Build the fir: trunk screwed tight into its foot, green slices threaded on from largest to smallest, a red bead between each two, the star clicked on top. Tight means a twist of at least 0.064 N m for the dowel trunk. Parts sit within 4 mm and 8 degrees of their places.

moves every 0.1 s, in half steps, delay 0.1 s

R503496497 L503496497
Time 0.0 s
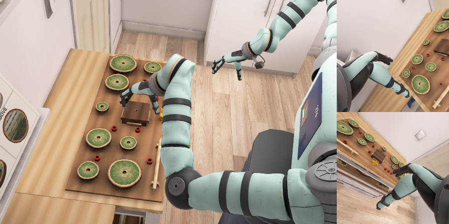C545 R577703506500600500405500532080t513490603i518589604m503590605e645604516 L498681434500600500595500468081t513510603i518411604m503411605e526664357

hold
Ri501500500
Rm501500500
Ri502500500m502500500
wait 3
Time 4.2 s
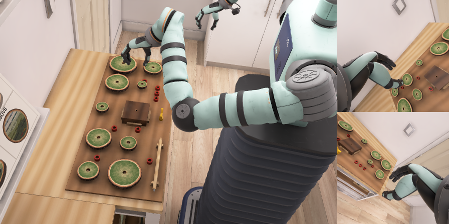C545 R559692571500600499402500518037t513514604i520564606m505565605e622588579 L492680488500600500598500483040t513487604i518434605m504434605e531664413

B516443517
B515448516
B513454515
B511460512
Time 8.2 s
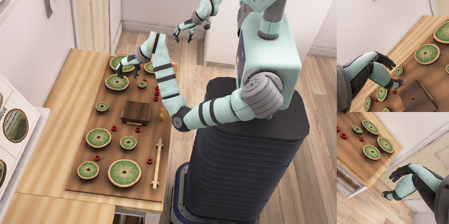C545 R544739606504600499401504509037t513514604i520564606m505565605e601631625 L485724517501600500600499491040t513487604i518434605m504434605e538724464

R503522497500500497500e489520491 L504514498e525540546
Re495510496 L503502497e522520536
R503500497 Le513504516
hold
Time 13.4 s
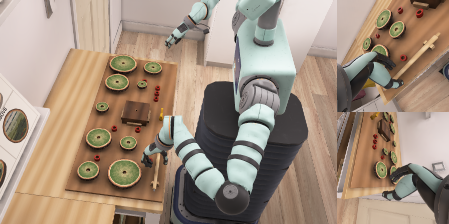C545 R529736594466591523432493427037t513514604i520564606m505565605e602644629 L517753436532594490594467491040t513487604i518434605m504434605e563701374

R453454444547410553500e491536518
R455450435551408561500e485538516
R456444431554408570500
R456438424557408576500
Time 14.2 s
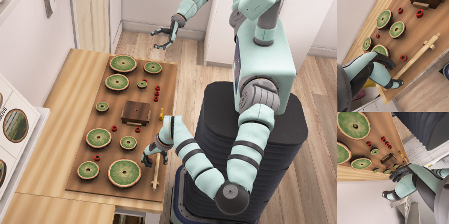C545 R508710562408508463534564431037t513514604i520564606m505565605e592660635 L516753436532594490594468491040t513487604i518434605m504434605e563701374

R470434394559410612500e401518482
R478442390558410616500e393498470
R485452391559412615500e393490460
R493458397559414612500e399472447
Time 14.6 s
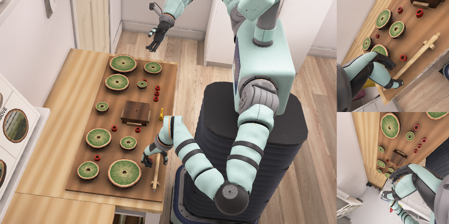C545 R503696537464481409491598483037t513514604i520564606m505565605e571663631 L516753436532594490594467491040t513487604i518434605m504434605e563701374

R500470405559416609500e408456436
R501478416558418606500e421440429
R498486429559420599500e433438423
R495486442558426590500e450430421
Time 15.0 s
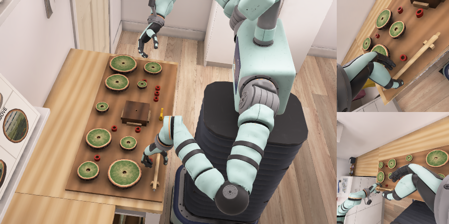C545 R504691515530525408424564492037t513514604i520564606m505565605e551654618 L516753436532594490594467491040t513487604i518434605m504434605e563701374

R492488455556432584500e466430424
R488484467553436574500e476434424
R484482475551444564500e485440429
R484482482546452558500e495446437
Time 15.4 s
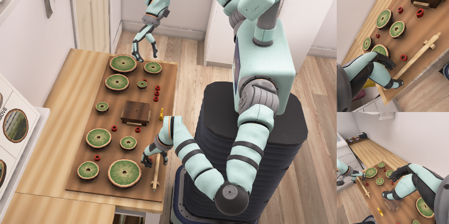C545 R501690506535580452409517462037t513514604i520564606m505565605e542638601 L516753436532594490594467491040t513487604i518434605m504434605e563701374

R484482487541458548500e500454443
R486480492535466539500
R489482494529476531500
R493486497520484524500
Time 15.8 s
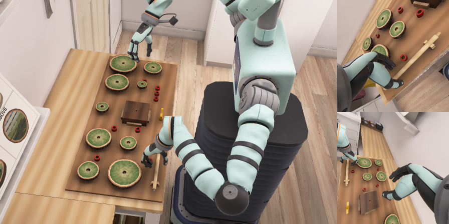C545 R496687504511599490423502436037t513514604i520564606m505565605e542628588 L516753436532594490594467491040t513487604i518434605m504434605e563701374

R496490499510490513500
hold
hold
R503498503500500500500
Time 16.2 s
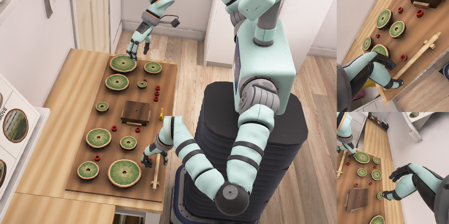C545 R494686503500600500429500430037t513514604i520564606m505565605e543625585 L516753436532594490594467491040t513487604i518434605m504434605e563701374

hold
L502506501t500495500i500505500m500504500
R503496503 L501522506
L501530506m500504500
L500526503t500496500i500504500m500504500
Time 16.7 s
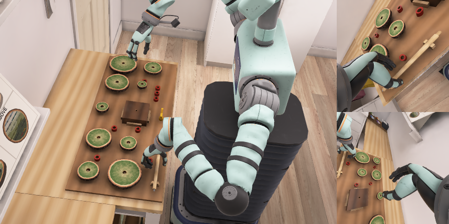C545 R494686503500600500429500430037t513514604i520564606m505565605e543625585 L516755436532594490594467491036t513485604i518436605m504436605e564703375

L502518501t500497500i500504500m500504500
L502510501t500497500i500504500m500504500
Lt500497500i500504500m500504500
Lt500497500i500504500m500504500
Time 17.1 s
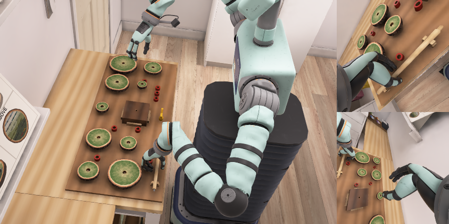C545 R494686503500600500429500430037t513514604i520564606m505565605e543625585 L516761437532594490594467491026t513480604i518442605m504441605e565706376

Lt500497500i500504500m500504500
L502498501t500497500i500504500m500504500
Lt500496500i500504500m500504500
Li500504500m500504500
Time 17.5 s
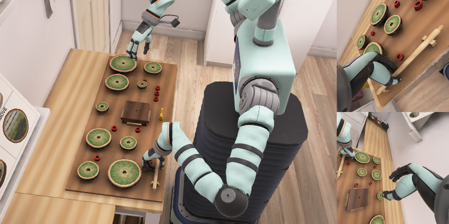C545 R494686503500600500429500430037t513514604i520564606m505565605e543625585 L516761437532594490594467491018t513477604i518447605m504446605e565707376

Lt500496500i500505500m500504500
Lt500496500i500505500m500504500
Li500505500m500504500
Lt500501500i500500499m500504500
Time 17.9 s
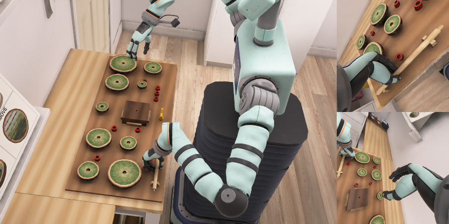C545 R494686503500600500429500430037t513514604i520564606m505565605e543625585 L516761437532594490594467491010t513474604i518451606m504450605e565707376

L503496503t500498499i500502499m499500500
L503492503t500493498i500505498m500501499
L504488501t501489497i499508498
L503486500m501503499
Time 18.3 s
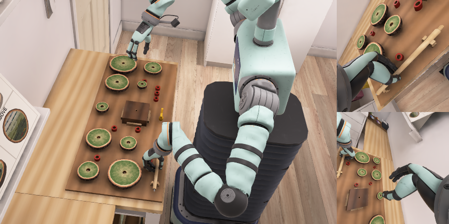C545 R494686503500600500429500430037t513514604i520564606m505565605e543625585 L516761437532594490594467491009t513473604i518452605m503451605e564706376

L502486501m500503499
hold
hold
hold
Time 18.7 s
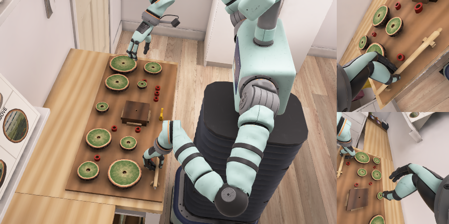C545 R494686503500600500429500430037t513514604i520564606m505565605e543625585 L516759437532594490594468491008t513472604i517452606m503452605e564705376

L501482506503500500500
L497466513508500499500
L493466528520500498500
L487470541528500497500
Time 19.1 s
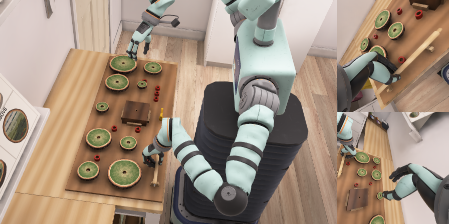C545 R494686503500600500429500430037t513514604i520564606m505565605e543625585 L515754439532595495594468489008t513472604i517452606m503452605e563703375

L485470547534500496500
L484470549535500498500
L484472549535500498500e498528512
L485472547537500496500e499532514
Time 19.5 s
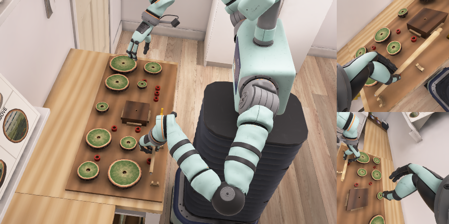C545 R494686503500600500429500430037t513514604i520564606m505565605e543625585 L512749450535592518593469481008t513472604i517452606m503452605e562705376

L485472547537500496500
L485474547537500496500
L485474547537500496500
L485474547537500499500
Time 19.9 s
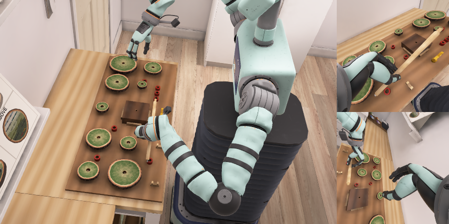C545 R494686503500600500429500430037t513514604i520564606m505565605e543625585 L508743461538582543592472472008t513472604i517452606m503452605e561711379

L484474549537500499500
L485474550537500496500t500491497i500507497
L485474550537500496500e494548536
L485474550535500498500e496550540
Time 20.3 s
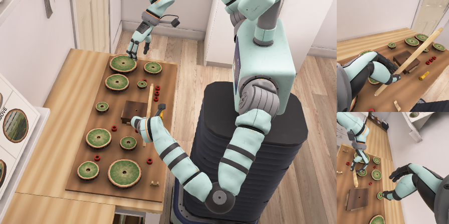C545 R494686503500600500429500430037t513514604i520564606m505565605e543625585 L504737472540566563591478465008t513472604i517452605m503452605e560719385

L485474550535500498500
L484476551537500496500
L483484553537498496500
L484490554537498496500
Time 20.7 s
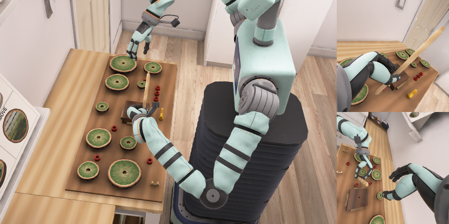C545 R494686503500600500429500430037t513514604i520564606m505565605e543625585 L500732484542545579590486460008t512472604i517453605m503452605e558729394

L485496557535500498500
L483502556535500498500
L487506548531498497500
L491506539525498497500
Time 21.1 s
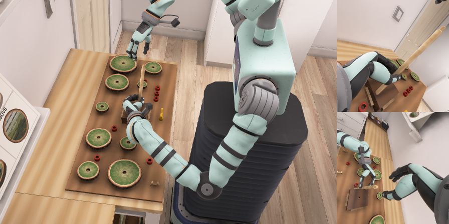C545 R494686503500600500429500430037t513514604i520564606m505565605e543625585 L496731496543521588590495457008t512472604i517453605m503452605e558739407

L493502528517500498500
L495500519511500499500
L499500514508498499500
L500500510506498499500
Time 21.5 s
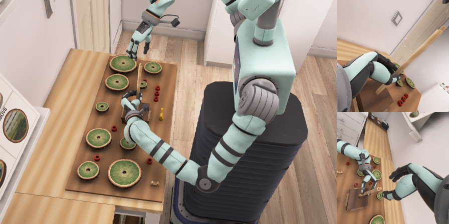C545 R494686503500600500429500430037t513514604i520564606m505565605e543625585 L494732502543509590590499457008t512472604i517453605m503452605e559744417

L501498506
L500498503502500501500
hold
hold
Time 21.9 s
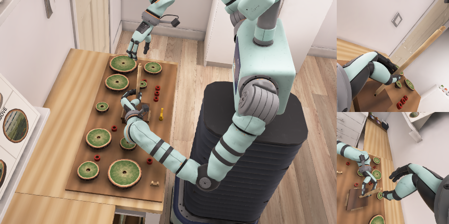C545 R494686503500600500429500430037t513514604i520564606m505565605e543625585 L494732503543507590590500457008t512472604i517453605m503452605e559745419

hold
R503502500 L500500503500500497500
R502508501 L499502504501500496500
R502510501 L500504503
R502508501 L502506501
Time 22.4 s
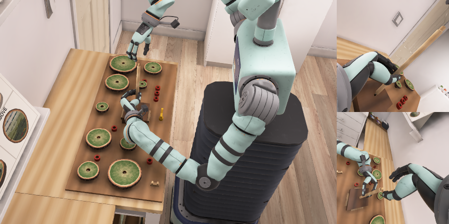C545 R494687503500600500429500430037t513514604i520564606m505565605e542625585 L493733503543506590590499457008t512472604i517453605m503452605e559745419

R502508501 L503506500
R502508501 L503504500
R503508500 L502504501t502491498i500506498m500503498
R503508500 L502502501
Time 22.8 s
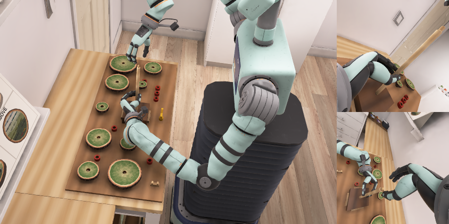C545 R494690503500600500429500430037t513514604i520564606m505565605e542626585 L493735503543506590590499457008t512473604i517453605m503452605e560745420

R502504501
L502500501
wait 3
R503498503
R503498505
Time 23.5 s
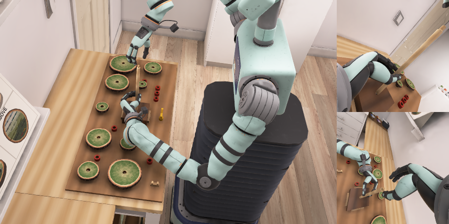C545 R494691503500600500429500430037t513514604i520564606m505565605e541627584 L493735503543505590590499457008t514473604i518453605m503452604e560745420

R502498507 Lt499491497
hold
hold
hold
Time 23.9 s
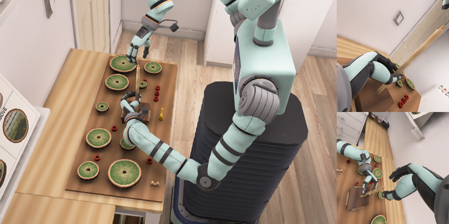C545 R494691504500600500429500430037t513514604i520564606m505565605e541627585 L493735503543505590590499457008t514473604i518453605m503452604e560745420

Re493510502 Lt500488496i499508497m501504498
Re482532513
Re471556523
R502498501e468566523
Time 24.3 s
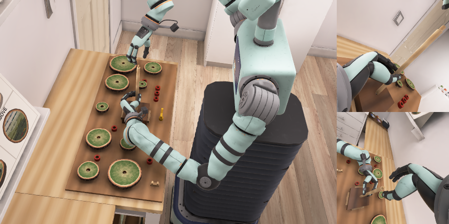C545 R494691504500600500429500430037t513514604i520564606m505565605e540630587 L493735503543505590590499457007t514472604i518453605m504452604e560745420

Re469568519
R502504501t500505500i500494500m500495500e477554512 Lt500493498i500505498m500502499
R502520504e488528506 L502498501t500499500i500501500m500501500e499502507
R503532503t500505500m500495500 L502496501t500501500i500499500m500499500e499500507
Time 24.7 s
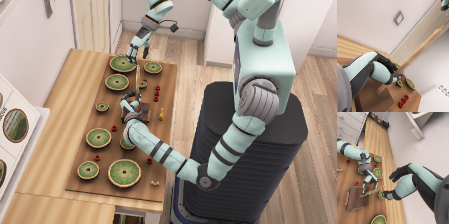C545 R494692504500600500429500430033t513516605i520562606m505563605e534643591 L493735503543506590590499457008t514473604i518453605m504452604e560745420

R502534501t500504500i500494500m500495500 Lt500501500i500498500m500498500e497498503
R502536501t500504500i500494500m500495500 L503496500t500502500i500497500m500497500
R504530501t500504500i500494500m500495500 L501494498t500502500i500497500m500497500
R503518500t500504500i500494500m500495500 L498494493t500508500i500490500m500491501
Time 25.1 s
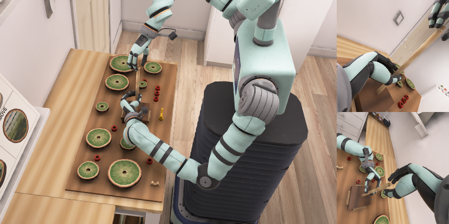C545 R494700504500600500429500430022t513521605i520554606m505556605e532646591 L493735503543506590590498457012t514475605i518450605m504450604e560746420

R502510501t500505500i500494500m500495500 L494492485t499513500i500485500m500486501
R502504501500502500500i500494500m500495500 L494492479497500500500t499517500i500481500m500482501
R503500500500504500500t500505500i500497500m500495500 L495494478496500502500t499518500i500481500m500481500
R503498500500506500500t500505500i500500499m500495500 L498494478493498502500t500519500i500481500m500481500
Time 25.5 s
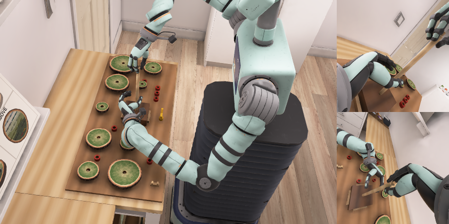C545 R494703504500600500428500430011t513525605i520549606m505551605e532648591 L491734500543507590590498457042t513489605i518434606m504434606e559744418

R503498503500510500500t500505500m500494500 L500496477487498503500t500514500i500485500m500485500
R504496501500514500500t500505500m500494500 L504498480482498506500
R503496500500518500500t500501500i500499500m500499500 L507498482481496508500
R503498500500538500500t500505498i499496499m500498498 L510498485481496508500
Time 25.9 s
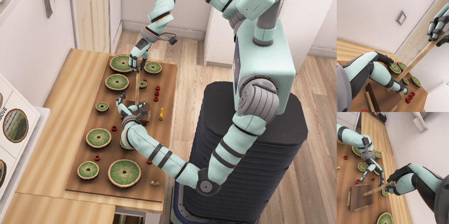C545 R494703504500600500422500437006t513529605i520550605m505546606e532647590 L491734495540518590591497459076t512505605i518416606m504417606e558742413

R503498500500572500500t500510496i499493498m500496497 L511500486479496506500
R503498500502598501500t501513495i499493497m500494496 L510500488478496508500
R504498498502608501500i499493498 L512498489478496508500
R501498498502610501500i498493498 L512500489478496508500e499488482
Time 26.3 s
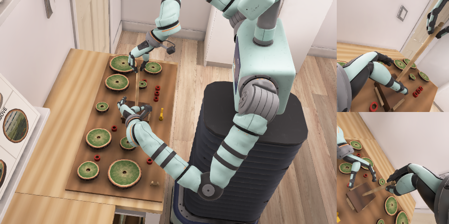C545 R494703504501600500400501490003t512531604i521548605m506545605e531641581 L493735491536534587593496463076t512505605i518416606m504417606e559739406

R500498500502610501500 L510500488478496508500e500490484
R502498501502610501500t503511496 L509500489479496506500
R503498500502610501500 L510500490479496506500
R503498500503608500500 L510500490478496508500
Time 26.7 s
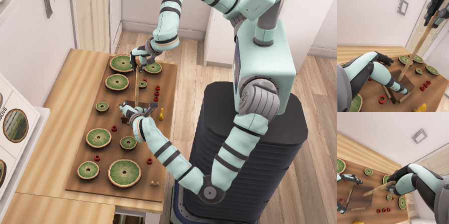C545 R494703504500600499426501567003t512531604i520548605m506545604e530636560 L495736488531550581594495467076t512505605i518416606m504417606e559736402

R502498501503608500500e497526423 L510500490478496508500
R502500501502608501500 L512500492478496508500
R503500503500608500500 L511500493478496508500
R503498503500608500500t503512496i498492497m499497499 L511500493478496508500
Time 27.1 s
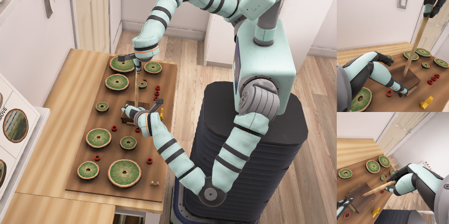C545 R494703504500600500500500600003t513531604i520548605m506544604e530640543 L497738486525564573596496471076t512505605i518416606m504417606e559732398

R500498503500608500500 L512500492478496505500
R500500503500606500500 L512500492478496505500
R502500504499606502500 L510498490478496508500
R502498504499608502500 L512500492478496508500
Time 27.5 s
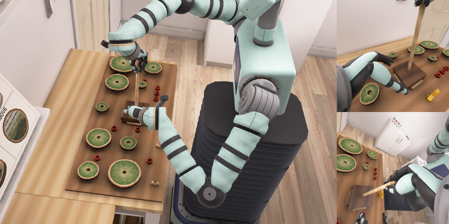C545 R493703504500600500574500567003t513531604i520548605m505544604e529648536 L498739483519577561597496475076t512505605i518416606m504417606e557729396

R503500505500606500500 L511502493478496508500
R505500507500606500500 L511500493479496506500
R502500507500608500500 L512500492479496506500
R502500507497608500500 L511500493482496506500
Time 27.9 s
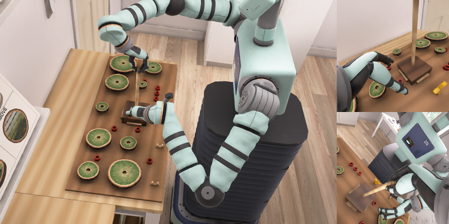C545 R494703504500600501600500502003t513531604i520548605m505544605e523659550 L500740480513585550598498479076t512505605i518416606m504417606e556727395

R503498505496608502500 L509500495483496505500
R502498504497610503500 L507500495486498504500
R502498504497610500500 L505498497490498502500
R503498503496610502500 L507498498493500502500
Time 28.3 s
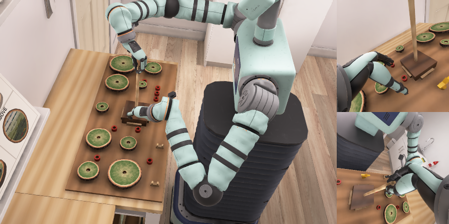C545 R494703504500600502561502421002t513531604i520548605m505544604e521675572 L501741478507592539598500482076t512505605i518416606m504417606e554726394

R503498503497610503500
R504498501497608503500
R504498501497608503500e515536533
R504498501496586502500
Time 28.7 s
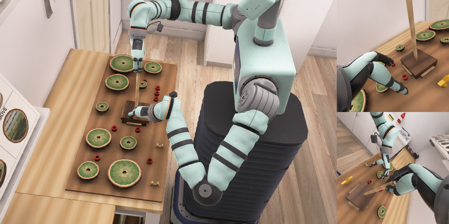C545 R494703505501600502482502402002t512531604i520548605m505544604e525686586 L502741478507593537598500482076t512505605i518416606m504417606e554725394

R502496501496544502500
hold
Rt503510497m500499500
Rt503508498i499493497
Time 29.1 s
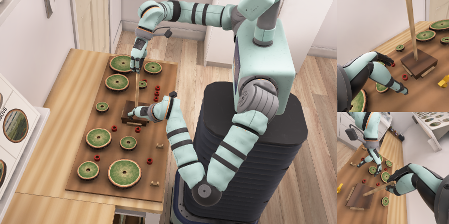C545 R494703504501600500454500411002t513531604i520548605m505544605e526689588 L502741478507593537598500482076t512505605i518416606m504417606e553726394

hold
hold
L503498503
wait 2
R504496501502494501500t502506498i499494498
R503496503502482501500t501502499i499498499m500499500 L502496501
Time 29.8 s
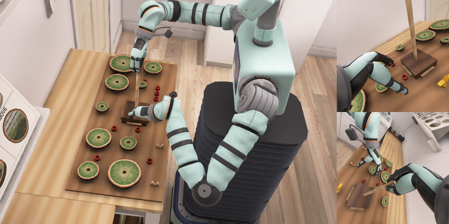C545 R494703504500600500455500411003t513531604i520548605m505545605e526689588 L502741478507593537598500482076t512505605i518416606m504417606e553726394

R502496501500448500500t500499500i500501500m500501500
R502496501500414500500t500499500i500501500m500502500
R502498501500402500500t500498500i500501500m500503500
R502496501498398499500t500497500i500502500m500504500
